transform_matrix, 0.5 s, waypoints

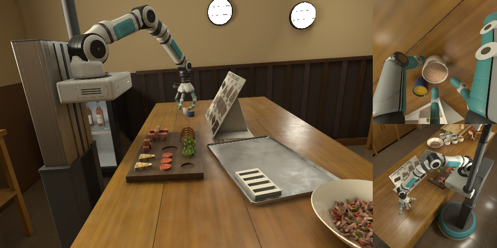R 432 530 55, 0 0 -100, 100 -9 0, 71, tips 0 -44 147, 113 -36 129, 26 35 147, -25 35 147, -111 -36 131. Base. Camera 425 -957 402, 0 95 -30, 100 -2 -7
matrix: 0.087 0.996 0.001 0.432 0.996 -0.087 -0.002 0.530 -0.001 0.002 -1.000 0.055; gripper: 0.071; thumb: 0.000 -0.044 0.147; index: 0.113 -0.036 0.129; middle: 0.026 0.035 0.147; ring: -0.025 0.035 0.147; little: -0.111 -0.036 0.131
base: 0.000 0.000 0.000

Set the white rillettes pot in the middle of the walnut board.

matrix: 0.070 0.998 0.002 0.431 0.998 -0.070 0.000 0.530 0.000 0.002 -1.000 0.034; gripper: 0.053; thumb: 0.000 -0.034 0.147; middle: 0.020 0.029 0.147; ring: -0.020 0.028 0.147; little: -0.112 -0.037 0.129
base: 0.000 0.000 -0.001
